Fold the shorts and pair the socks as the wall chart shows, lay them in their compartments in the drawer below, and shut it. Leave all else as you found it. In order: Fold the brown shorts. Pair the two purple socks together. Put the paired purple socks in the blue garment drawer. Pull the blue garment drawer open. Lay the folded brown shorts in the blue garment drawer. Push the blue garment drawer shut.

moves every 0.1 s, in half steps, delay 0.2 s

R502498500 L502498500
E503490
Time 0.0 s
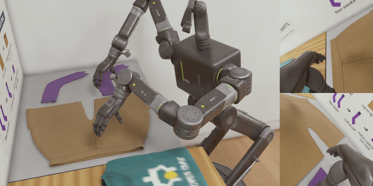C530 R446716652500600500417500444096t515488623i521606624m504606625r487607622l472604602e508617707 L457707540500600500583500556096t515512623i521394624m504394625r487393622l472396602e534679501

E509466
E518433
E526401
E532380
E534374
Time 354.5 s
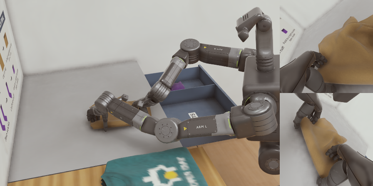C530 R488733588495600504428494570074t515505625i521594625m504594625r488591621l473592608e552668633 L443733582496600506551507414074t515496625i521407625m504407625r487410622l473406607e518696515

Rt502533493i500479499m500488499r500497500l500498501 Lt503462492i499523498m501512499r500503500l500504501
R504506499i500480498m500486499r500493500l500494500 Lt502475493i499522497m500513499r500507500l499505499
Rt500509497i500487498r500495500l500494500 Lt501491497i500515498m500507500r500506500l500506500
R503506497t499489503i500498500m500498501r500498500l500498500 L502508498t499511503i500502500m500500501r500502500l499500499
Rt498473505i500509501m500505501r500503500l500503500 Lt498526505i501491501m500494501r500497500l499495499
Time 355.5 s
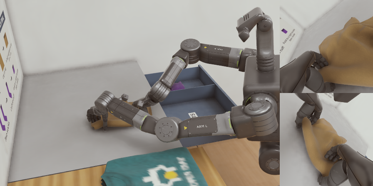C530 R488733588496600504428494570062t515508624i520584626m504586625r488586621l473588609e552668632 L443733582496600506551507414060t515491625i521417625m504415625r487415622l472413609e518696515

Rt500503500i501501500m500501500r500495500l500495500 Lt500498500i500499500m499500500r500504500l500504500
R501504504t500511500i500494500m500497500l500494500 L502506500t501488500i500506500m500503500r500505500l500505500
Rt500503500i500499500m500498500r500498500l500500499 Lt500498500i500502500m500502500r500502500l500502500
Rt500504500i500498500r500499500l500500499 Lt500496500i500503500r500501500l500501500
Rt500508499i500494500m500497500r500497500l500497500 Lt499503500i500503500m500503500r500499500l500498500
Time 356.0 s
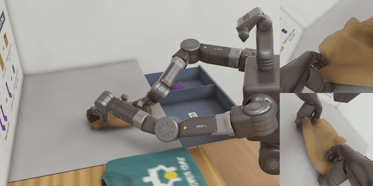C530 R488733589496600504428494570055t515515624i521585625m505585625r488582621l473583609e552668633 L442733583496600506551507414054t516485625i521416625m504415625r487419622l472418609e518695516

Rt501511499m500496500 Lm500504500
Rt501519497i500489499m500494500r500497500 Lt500499500i500505500m500505500r500502500l500502500
R502506500t502522495i500485498m500491499r500496500l500497500 L502506498i500505500m500505500
Rt501513498i500488499r500495500l500496500 Lt500495499i500502500m500501500r500504500l500504500
Rt500502500i500493500m499493500r500493500l500494500 L503506497t501482497i500509499m500504499r500504500l500503500
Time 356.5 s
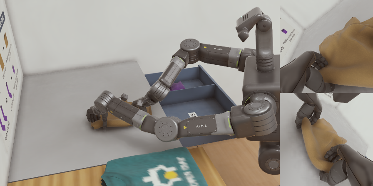C530 R487733589495600504429494570031t516532622i521576625m505580625r488579621l473580609e552667633 L442733583496600506551507414053t515486625i521419625m504419625r487420622l472418609e518695516

Rt499495502r500493500l500493500 Lt502471493i500515498m500507499l500503500
Rt499494502i500497500m500496501r500494500l500494500 Lt502476494m500508499r500503500l500503500
Rt499495502i500498500m500498501r500497500l500497500 Lt501485496i500513498m500508499r500505500l500505500
R504506499t499492501i500501500m500500501r500502500l500502500 L502508498t500498500i500508499m500506500r500507500l500507500
Rt499488501i500503500m500502500r500506500l500506500 Lt499504503i500504500r500507500l500507500
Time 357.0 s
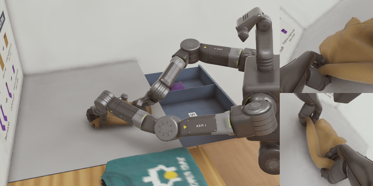C530 R487732589495600504429494570027t516531623i521572625m504574625r488570622l472571609e552667633 L442733583497600506551507414017t517460619i521430624m504426624r488425622l472423609e518695516

Rt500488501i500503500m500502500r500506500l500507500 Lt498507503m500502501r500506500l500506500
Rt500491501i500503501 Lt499507503i500500501
Rt500496501i500503501m500502501 Lt499505502r500503500
Rt500502500i500501501m500501501r500496500l500496500 L503508495t500504501r500501500
Rt501511498i500497499m500499500r500495500l500494500 Lt500505501i500498501m500500501r500498500l500497500
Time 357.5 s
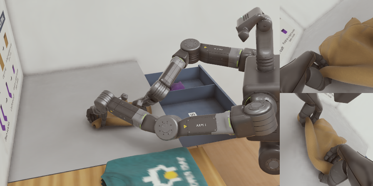C530 R487732589496600504428494570043t515517624i521574625m504576625r488576622l472579609e552668633 L442733583496600506551507414023t516468623i521432625m504429624r487433622l473431609e518694516

R500506502t501519496i500493498m500496499 L502508498t500508501i500496501m500499501r500495500l500494500
Rt501522495i500490498m500495499r500497500 Lt500508501m500498501r500494500l500494500
Rt501513497i500492499l500498500 Lt500506500i500495500
Rt500503500i500495500r500497500l500497500
Rt500497502m500497501r500496500l500496500 Li500494501m499498501
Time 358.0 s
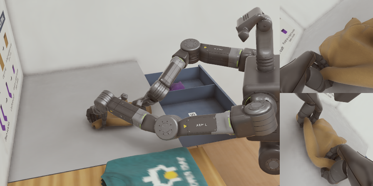C530 R487733589496600504428494570017t516538620i521569624m504572624r488571622l472573609e552668633 L442732583496600506551507414033t515478624i521431625m504428625r487427622l473425609e518694516

R503506497t499494502i500498500m500498501 L503506497i500494501
Rt500495501i500499500 Lt500499500i500497501m500499500r500505500l500504500
Rt500494501i500500501r499500500l500501500 L502508498t501487498i500505499m500503499r500506500l500505500
R504506499t500492502i500501501r500502500l500503500 Lt502474493i500512497m500507498
Rt499492502i500501501m500499501r500503500l500504500 L502506498t503466488i500517496m500510498
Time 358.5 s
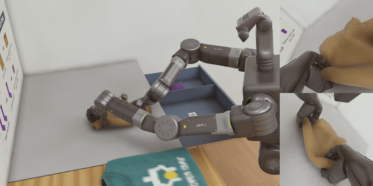C530 R487732589496600504429494570024t516531623i521569625m504571625r488568622l472569609e552668633 L442732583497600506551507414033t515476624i521430625m504428625r487431622l473428609e518694516

R502506500t499498501i500498500m500496501r500499500l500499500 Lt504466484i499520494m500512497r500502500l500503500
Rt500506499m500499500r500496500l500496500 L502506498t502477489i499517495m500510498r500504500l500504500
Rt501519495i500492498m500496499r500495500l500495500 Lt501485493i499514496r500505500l500505500
Rt502527491i500487496m500494498l501496500 Lt500491496i500511497m500506499r500505500l500505500
Rt504532485i499481494m500491497r500498500 Lt500490496i500511497m501506499r500505500l500505500
